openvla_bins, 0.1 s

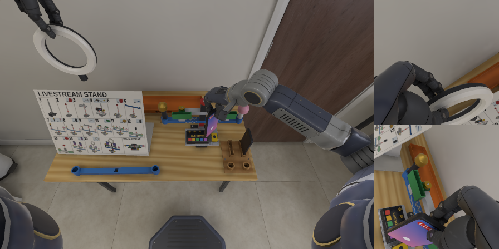R 98 -44 625, 6 50 86, -69 -60 40, 3, tips 15 36 124, 24 53 126, 7 54 125, -10 42 56, -22 42 51. L -363 -258 453, 0 57 82, 1 82 -57, 16, tips 16 -30 125, 24 -61 126, 6 -62 125, -10 -43 56, -22 -42 51. Base. Head 0 55. Camera 804, 0 -57 -82

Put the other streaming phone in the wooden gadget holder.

137 131 133 128 120 117 0 128 128 128 128 128 128 128 128 128 128 128 128 128 128 128 128 128 128 128 128 128 3 128 128 128 128 128 128 128 128 128 128 128 128 128 128 128 128 128 128 128 128
